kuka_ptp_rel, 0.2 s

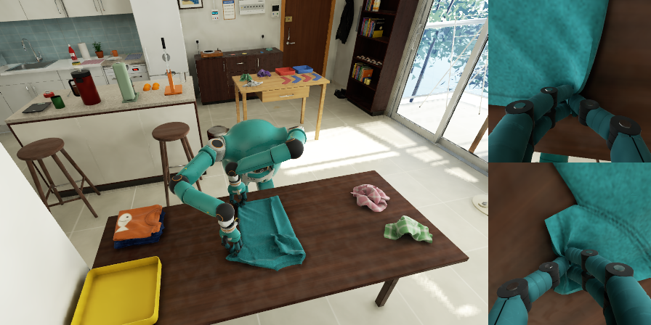R joints 106 66 -63 84 90 -90 -12, 610 -235 19, 5 6 -100, 57 82 8, 0, tips 0 -9 147, 12 3 148, -12 4 148. L joints 146 13 -94 93 -67 75 14, 331 -154 19, 0 9 -100, 0 -100 -9, 0, tips 0 8 147, 12 -4 148, -12 -6 148. Torso joints 312. Base. Camera 1280 -283 959, -81 14 -58, 20 98 -5

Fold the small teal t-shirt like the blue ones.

R: PTP_REL {A1 -0.01, A2 0.07, A3 0.02, A4 0.12, A5 0.01, A6 0.01, A7 0.06}
R: SET_thumb({thumb_x 0.0, thumb_y 10.8, thumb_z -5.2})
R: SET_index({index_x 0.0, index_y -9.0, index_z -3.9})
R: SET_middle({middle_x 0.0, middle_y -8.1, middle_z -4.5})
L: PTP_REL {A1 0.04, A2 -0.02, A3 0.01, A4 0.04, A5 0.00, A6 0.00, A7 0.07}
L: GRIP(0.3)
L: SET_thumb({thumb_x 0.0, thumb_y -0.5, thumb_z -1.0})
L: SET_index({index_x 0.0, index_y 1.0, index_z -1.1})
L: SET_middle({middle_x 0.0, middle_y 1.0, middle_z -0.2})
